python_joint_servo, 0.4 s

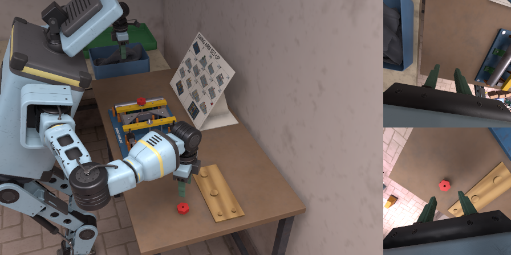R joints 104 82 -73 108 -90 94 -119, 426 -473 112, 0 0 -100, 58 82 0, 53. L joints 112 78 -69 122 98 -104 45, 395 385 182, 0 0 -100, 1 -100 0, 36. Torso joints 398. Base. Camera 133 -1350 1036, 27 76 -60, 95 -32 2
right.servo_j([1.812, 1.439, -1.278, 1.888, -1.577, 1.637, -2.081])
right.gripper.move(0.053)
left.servo_j([1.963, 1.359, -1.211, 2.123, 1.704, -1.819, 0.783])
left.gripper.move(0.036)
torso.move(0.398)
base.move(0.000, 0.000, 0.000)

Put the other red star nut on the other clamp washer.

right.servo_j([1.739, 1.441, -1.312, 1.877, -1.617, 1.536, -2.126])
